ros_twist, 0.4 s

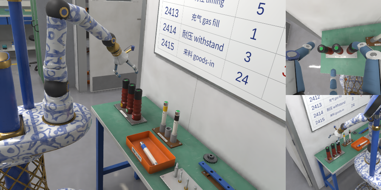R 500 151 322, 58 20 -79, -40 -77 -49, 109, tips 0 -62 147, 54 31 147, -54 31 147. Base. Camera -131 -1100 835, 46 77 -43, 87 -48 8

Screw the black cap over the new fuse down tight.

finished: true
